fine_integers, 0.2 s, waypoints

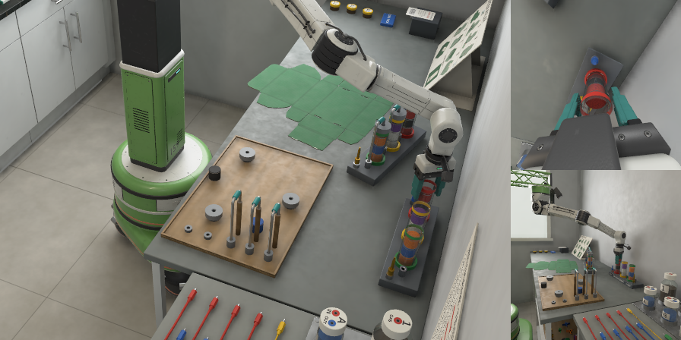R 921 -261 929, -1 0 -100, 80 60 0, 57. Base. Camera 932 -1696 2121, -26 71 -65, 92 38 6
92133,-26147,92923,-13973,-28063,-5,5659,0,0,0

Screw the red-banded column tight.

92061,-26140,92939,-14051,-28024,-6,4330,58,-22,0
